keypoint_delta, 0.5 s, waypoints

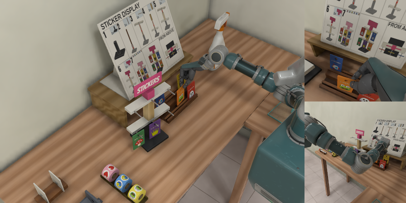R 137 1070 1142, -27 91 -32, -76 0 65, 0, tips 15 39 125, 17 54 126, 7 43 69, -10 41 62, -22 40 56. Base. Camera 1209, 0 72 70, 100 1 0

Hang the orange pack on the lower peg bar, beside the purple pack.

R523462389478502521480497522t501507498i501492498m500500500r500501499l501501499 B500500500
